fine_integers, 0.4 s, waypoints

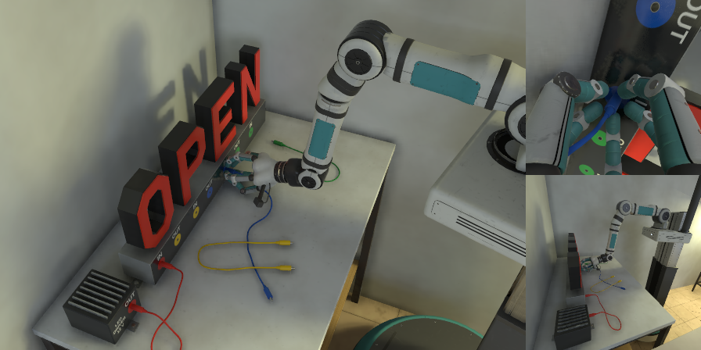R 731 150 43, 91 27 -31, 40 -49 77, 27, tips 0 -22 145, 20 -7 144, 12 17 144, -13 17 144, -20 -6 145. Base. Camera -34 977 1117, 44 -56 -70, -78 -62 0
73107,15046,4320,18583,13090,15607,2688,0,-2245,14534,2042,-663,14429,1218,1715,14443,-1260,1659,14405,-2020,-594,14451,0,0,0

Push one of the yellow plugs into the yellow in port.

72035,14728,4427,18580,13085,15610,3368,0,-2422,14596,2369,-796,14685,1481,2019,14697,-1435,1986,14655,-2397,-755,14615,21,-1,-1
